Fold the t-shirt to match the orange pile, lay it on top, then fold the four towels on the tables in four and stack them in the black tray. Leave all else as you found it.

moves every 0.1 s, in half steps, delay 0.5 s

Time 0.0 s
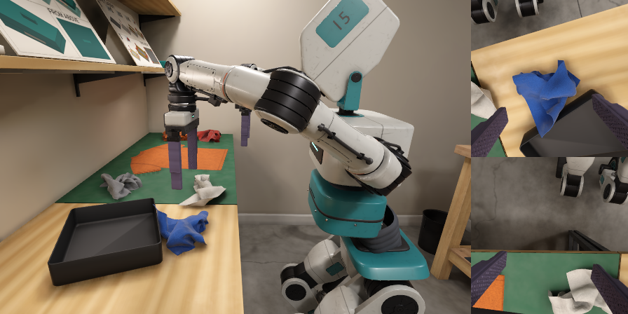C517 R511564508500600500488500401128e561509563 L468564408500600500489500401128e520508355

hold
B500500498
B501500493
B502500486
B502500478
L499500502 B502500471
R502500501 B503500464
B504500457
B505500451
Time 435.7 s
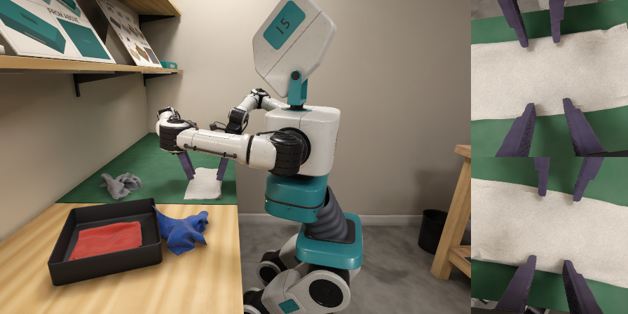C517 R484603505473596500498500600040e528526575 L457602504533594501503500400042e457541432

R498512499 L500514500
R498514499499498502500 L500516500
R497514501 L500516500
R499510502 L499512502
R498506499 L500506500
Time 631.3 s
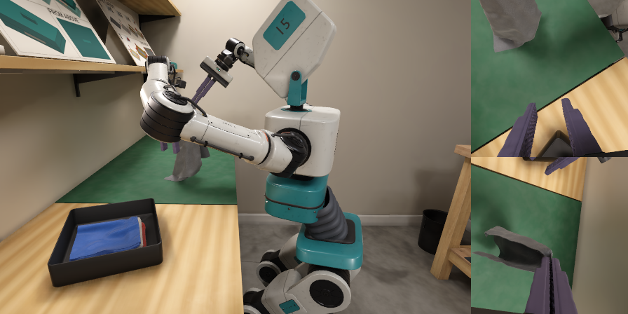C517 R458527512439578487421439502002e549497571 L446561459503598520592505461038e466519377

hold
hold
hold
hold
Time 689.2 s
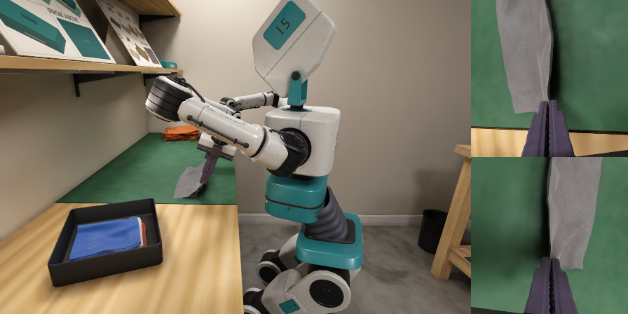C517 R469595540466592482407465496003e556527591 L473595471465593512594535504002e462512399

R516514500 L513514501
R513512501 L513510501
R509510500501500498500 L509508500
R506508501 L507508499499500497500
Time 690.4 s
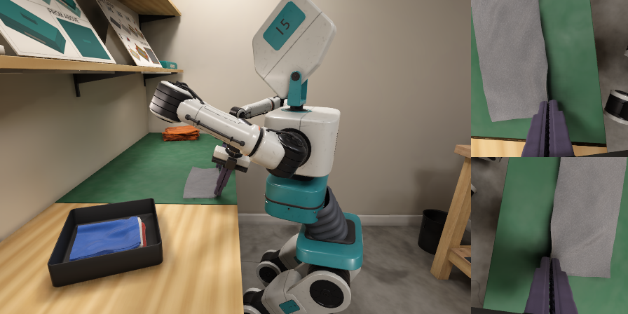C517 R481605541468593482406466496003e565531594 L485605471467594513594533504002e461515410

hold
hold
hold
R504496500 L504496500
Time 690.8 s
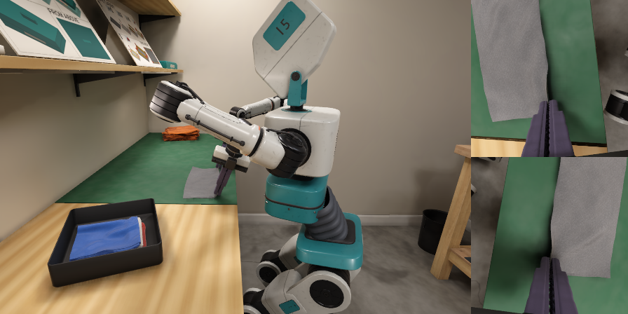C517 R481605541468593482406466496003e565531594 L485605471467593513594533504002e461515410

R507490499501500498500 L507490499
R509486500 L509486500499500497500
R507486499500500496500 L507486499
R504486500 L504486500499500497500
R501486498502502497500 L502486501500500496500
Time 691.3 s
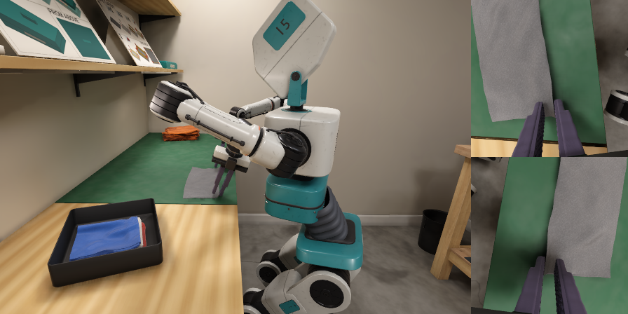C517 R481605541468593482406467496016e565531594 L485605471467593513594533504016e461515410

R498488499504502493500 L497486501499500493500e502496480
R492488498504500489500 L493488501497500489500e501498478
R483488497505500487500 L482490504496498486500
R473490494506502485500 L474492506497498485500
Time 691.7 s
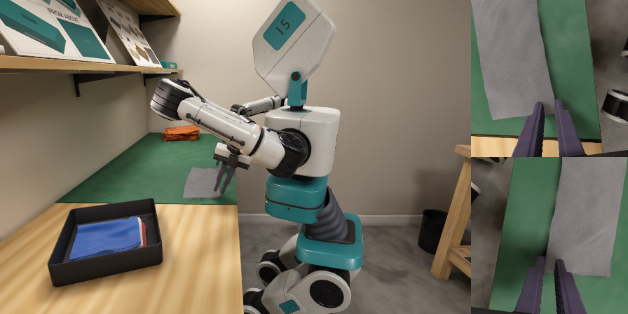C517 R483602541470594483405469496016e565530594 L486602471468594512595532504016e461514410

R468494491506502485500 L468494507498500483500
R467500489504500484500 L468498507498500483500
R469508485504500484500 L467508509499500486500
R471516482503500486500 L465518513499500486500
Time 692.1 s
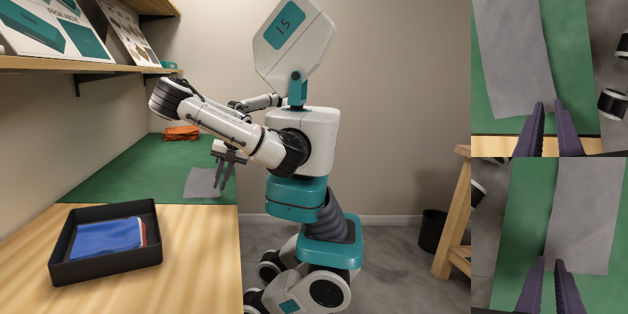C517 R482599540476596485403475496016e561527593 L485599472474596511597526504016e461513406

R474522481503500486500 L469522510499500486500
R479524484502500488500 L476524510498500487500
R484522491502500492500 L483522506500498491500
R492518498501500494500 L491518504501498494500
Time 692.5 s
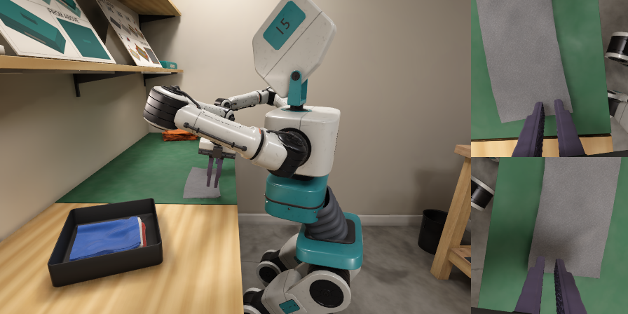C517 R476598539486598489401485496016e548523587 L480598473485598509599514504016e460518399

R496514500 L496514500
R496512500 L498512499
R497510501e497496496 L498510499500502500500
R500508500500500500500e497496496 L498508499
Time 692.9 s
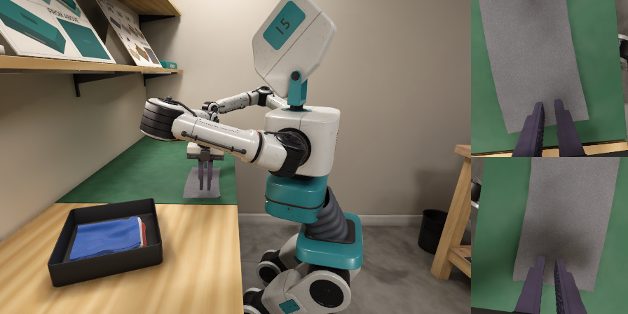C517 R470603534498600492400497495016e536524580 L473603476497600508600503504016e458524398

R500504500
L500502500
hold
hold
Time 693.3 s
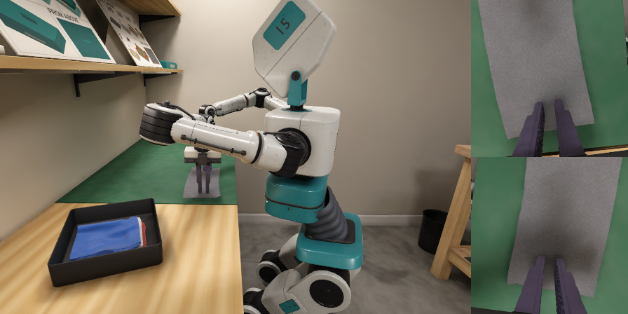C517 R469606534500600492400499495016e532526578 L472606476499600508600501505016e457526398

hold
R500502500
R500504500 L502502501
hold
hold
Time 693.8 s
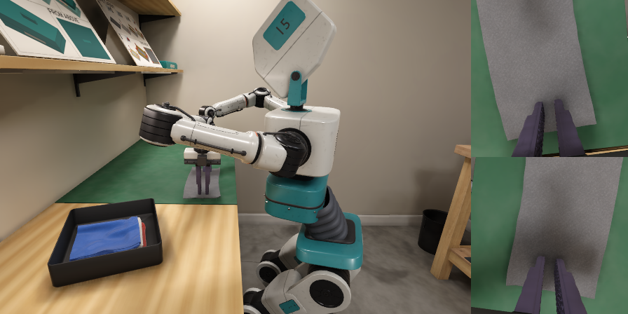C517 R469607534500600492400499495016e532525578 L471607476499600508600501504016e457527397

R502502501 L502502501
R504502500
L503504502
R504502500 L506504501
R505502503 L506504501
R505502503 L506504501
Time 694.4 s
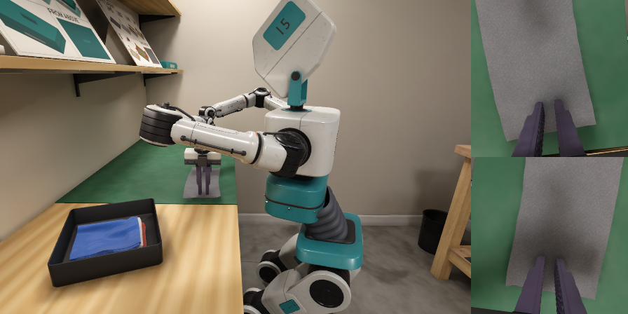C517 R469608534500600492400499495016e532525578 L472608476499600508600501504016e457527398

R504502500 L506504501
R504502500 L508504502
R504504500 L508502502
R504504500 L506502501
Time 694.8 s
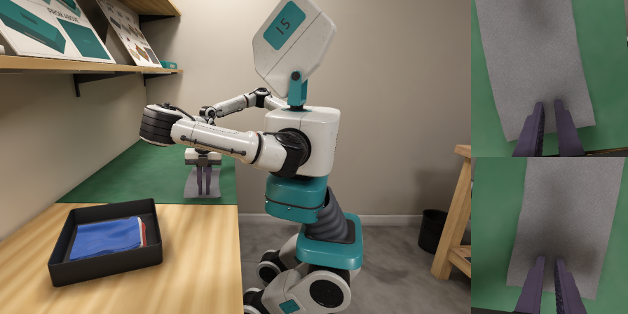C517 R470608534500600492400499495016e533525578 L472608476499600508600501504016e457527398

R504502500 L503504502
hold
hold
hold
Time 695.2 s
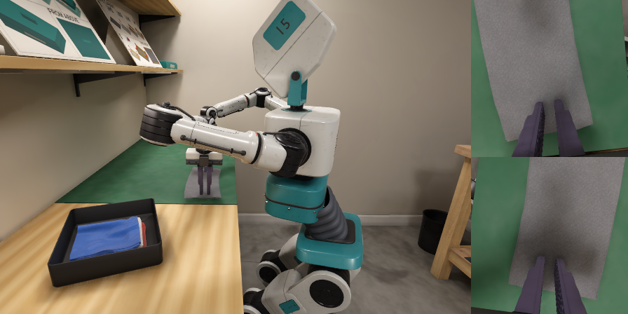C517 R471608535500600492400499495016e533525579 L473608476499600508600501504016e457527399

R502502501 L504504500
R503502502
R504502500 L506504501
R504502500 L506504501
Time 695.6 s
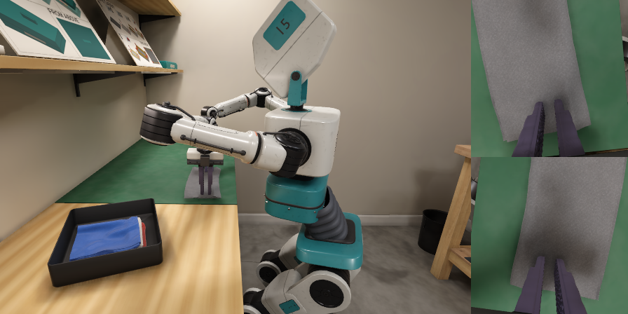C517 R471608535500600492400499495016e534525579 L474608476499600508600501504016e457527399

R504502500 L506504501
hold
hold
hold
R502498501498502499500 L503498499
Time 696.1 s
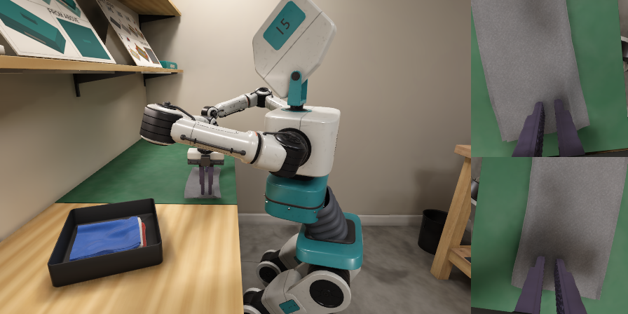C517 R472608535500600492400499495016e534525579 L474608476499600508600501504016e457527399

R502492501498504499500 L502494501501502498500
R502488501 L499490502
R501486498500504500500 L497486501503504499500
R503486499498506499500 L496486500503504499500
R504484500498504499503 L494486499501504498500
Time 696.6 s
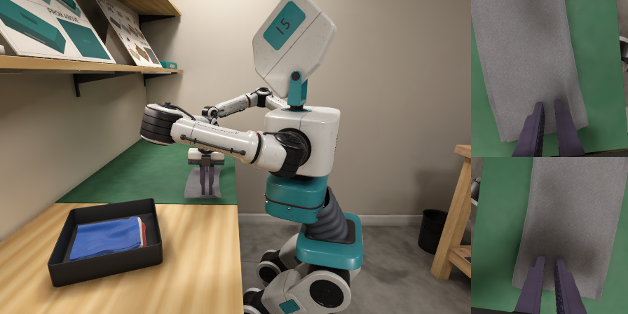C517 R472608535500600492400499496016e534525580 L475608476499600508600501504016e457527399

R506484501498504499500 L493486501501506498500
R505486498498506499500 L492484502502506501503
R506486497498510499500 L490484501503508499500
R510486499497514501505 L487486502503514499505
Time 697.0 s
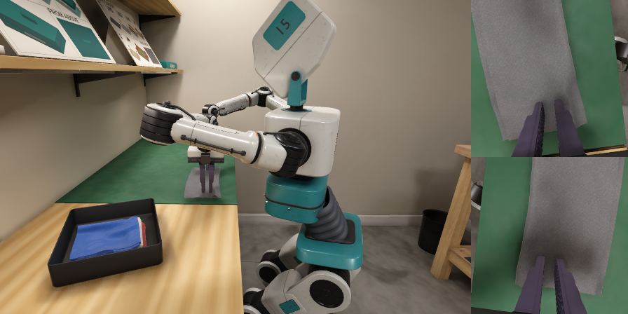C517 R473606535500600491400500498016e535524580 L475606477500600509600500502016e457526398

R514484496497520501500 L484486505505520498500
R517484491496526500508 L478484511505526498500
R520484484495530502500 L474484513505530498500
R524484481495530502500 L470486517506530497505
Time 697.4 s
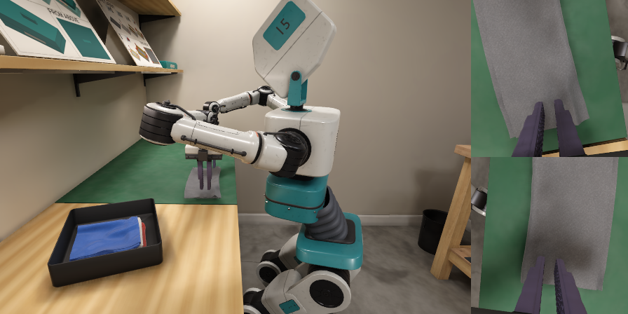C517 R474602535500599490400500502016e537523581 L473603477501599510600499498016e457526397

R525484480495530502500 L466484520508530498500
R524486477495532502505e523482504 L467486523507530499500
R523488476495532502500 L468490524507532499500
R518490476495532502500 L470492525505532498505
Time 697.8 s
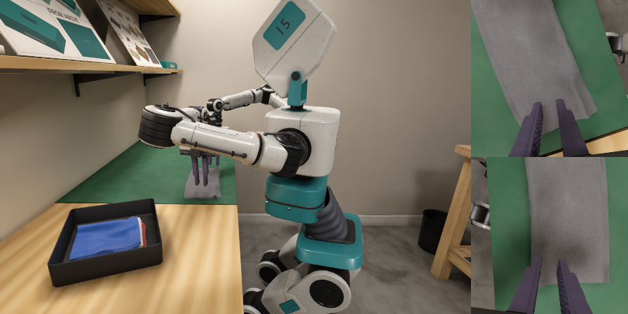C517 R477599534498599488401500517024e540522582 L470599478504599513599499483021e458527394

R509494475496532500500 L475496525506534497500
R502498476497534501505 L481498526506534497500
R499502474496536503500 L486500524504534497500e496506532
R500502472496536503500 L489502528504536497505e496504539
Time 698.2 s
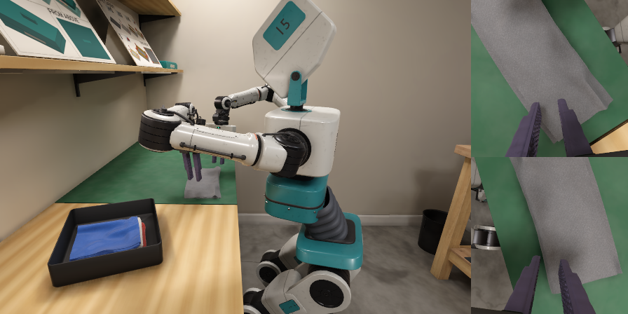C517 R482596529493599485408500540029e546519584 L463596482509598517592498461026e457530395

R498502471498536503500 L488502530504536497500
R495504468498536503504 L490504531504536497500
R497506469498536503500 L492506530504536497500
R496506470498534503500e481474473 L492506530504534497504
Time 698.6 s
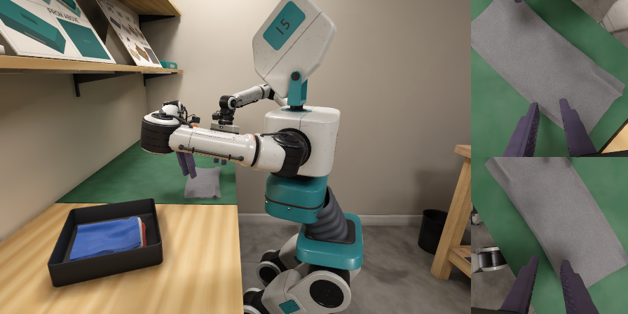C517 R484594523487598485423500564034e548516584 L457595488517597518577498437031e455533400

R498504471498534503500e482472471 L494506527502534497500
R498504476497534501504e482476474 L496506523502534497500
R497506480497532501500 L496506519504532497500
R497506485498528503500 L498506515504528497500
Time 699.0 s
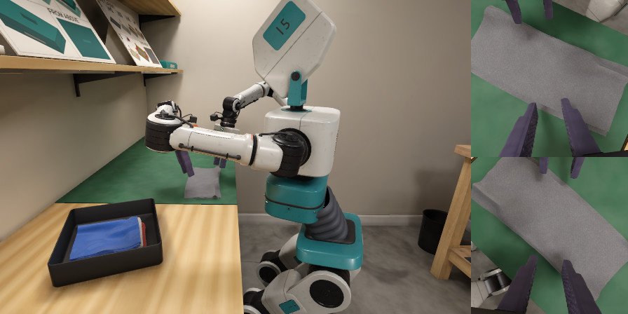C517 R484595517481597487441500581038e545512580 L455595494523596515560498420036e455535410

R499508486499522502500 L500508512503522499500
R497508489499516502500 L500508512500516500500
R496510491499514502500 L500510509500512500500
R498512492500512500500 L501512507500512500500
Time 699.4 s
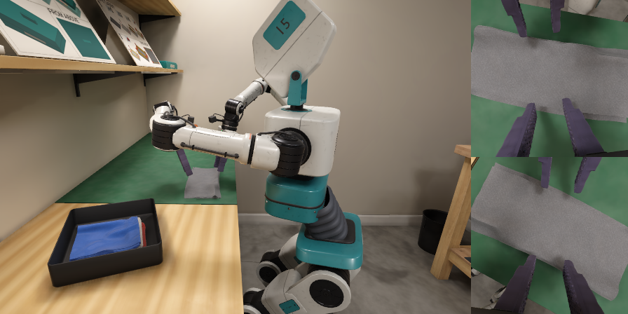C517 R483596511477597492466500594042e541506574 L454596500530595510534499406040e455537421

R497512494500510500500 L500512504500510500500
R496512495500510500500 L502512505500510500500
R497510496500510500500 L500512504500510500500
R497510496500510500500 L500510504500510500500
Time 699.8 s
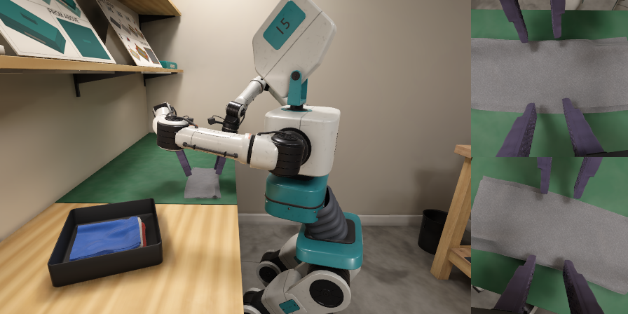C517 R482597508474596495480500598042e538504570 L453598503533594506520500402040e457539428

R497510498500508500500 L500510504501508498500
R497508498500506500500 L501508503500506500500
R498504499 L500506500
R500502500
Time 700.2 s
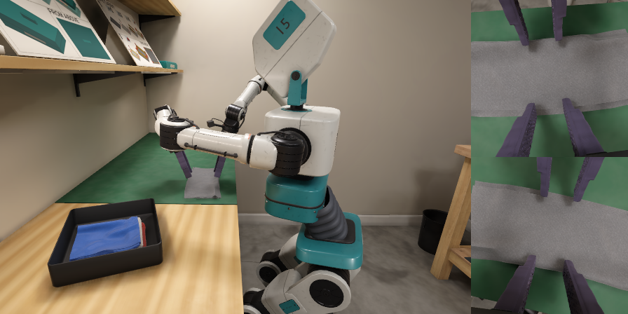C517 R482600507473596497490500599042e535503567 L454601504533594503511500401040e457540431

hold
hold
R500504500 L500502500
R500506500 L499506502
